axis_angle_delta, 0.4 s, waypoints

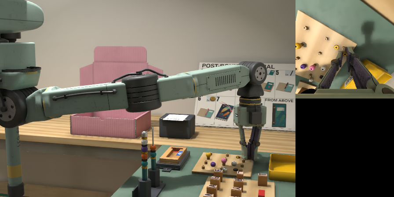R 844 262 26, 0 0 -100, 87 49 0, 11. Camera 898 -979 369, -28 95 -14, 96 29 0

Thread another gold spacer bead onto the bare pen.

position: 0.0 0.0 0.4; gripper: 0.7
